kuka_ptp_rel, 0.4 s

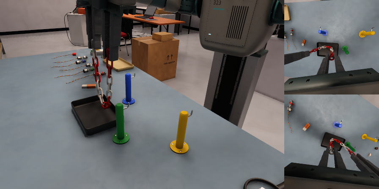R joints 101 41 -86 98 -83 88 -123, 658 -198 234, 16 16 -97, -2 99 16, 20. L joints 102 5 -87 66 103 -91 61, 681 -75 234, 0 -14 -99, 2 99 -14, 20. Torso joints 637. Camera 975 355 386, -62 -63 -48, -72 69 2

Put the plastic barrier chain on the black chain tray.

R: PTP_REL {A1 -7.25, A2 0.72, A3 -1.28, A4 -2.68, A5 -3.49, A6 -7.69, A7 -4.60}
R: GRIP(13.3)
L: PTP_REL {A1 -6.21, A2 -0.91, A3 -1.82, A4 -3.24, A5 -2.67, A6 6.55, A7 -3.38}
L: GRIP(13.3)
SET_torso({t1 0.9})
